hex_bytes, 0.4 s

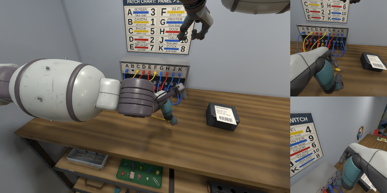R 199 86 595, -14 84 52, 96 0 26, 14, tips 24 34 133, 26 83 135, 9 54 93. L 113 334 356, 56 83 4, 7 0 -100, 14, tips 24 -34 133, 26 -82 135, 9 -54 92. Base. Head -5 34. Camera 457, 0 56 83, 100 0 0

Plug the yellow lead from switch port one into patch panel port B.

800800800800800800E1880080080080080080080080080067A7CDAFB7D480483BE17800800800800800800800800800800800800800800
